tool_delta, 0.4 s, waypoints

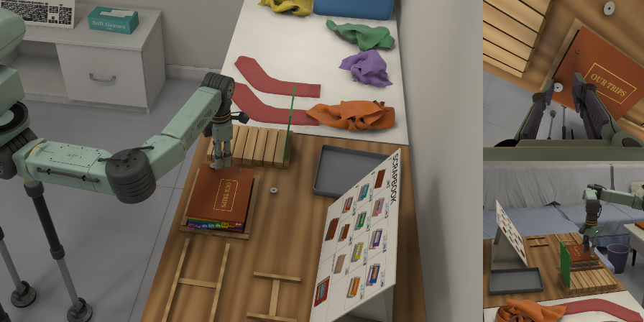R -47 1090 1201, 1 100 0, 34 0 -94, 33. Base. Camera 1191, 1 68 74, 100 -1 0

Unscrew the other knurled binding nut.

R484489499500499527500 B500500500
